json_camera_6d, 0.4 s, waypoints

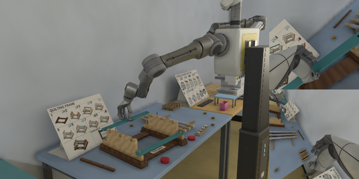R 589 -328 2293, 3 98 22, -100 1 9, 31, tips 15 27 134, 25 74 136, 6 74 136, -11 74 131. L -51 199 1772, 16 98 9, 69 -4 -72, 26, tips 15 -27 134, 25 -68 135, 6 -69 135, -11 -68 132. Base. Camera 739, -3 -97 -22
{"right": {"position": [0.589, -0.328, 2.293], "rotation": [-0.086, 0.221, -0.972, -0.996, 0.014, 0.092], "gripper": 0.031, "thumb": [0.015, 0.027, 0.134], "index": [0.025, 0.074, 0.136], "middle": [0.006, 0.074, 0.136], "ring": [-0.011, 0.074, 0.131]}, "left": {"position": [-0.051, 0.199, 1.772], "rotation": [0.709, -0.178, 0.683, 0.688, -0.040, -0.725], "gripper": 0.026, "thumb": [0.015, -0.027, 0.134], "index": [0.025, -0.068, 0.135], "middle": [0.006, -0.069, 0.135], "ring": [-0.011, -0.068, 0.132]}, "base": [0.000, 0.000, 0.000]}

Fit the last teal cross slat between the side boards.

{"right": {"position": [0.589, -0.328, 2.294], "rotation": [-0.086, 0.220, -0.972, -0.996, 0.014, 0.091], "gripper": 0.031, "thumb": [0.015, 0.027, 0.134], "index": [0.025, 0.074, 0.136], "middle": [0.006, 0.074, 0.136], "ring": [-0.011, 0.074, 0.131]}, "left": {"position": [-0.049, 0.236, 1.780], "rotation": [0.710, -0.174, 0.683, 0.688, -0.034, -0.725], "gripper": 0.011, "thumb": [0.014, -0.044, 0.130], "index": [0.024, -0.059, 0.132], "middle": [0.006, -0.065, 0.133], "ring": [-0.011, -0.064, 0.131]}, "base": [0.000, 0.000, 0.000]}
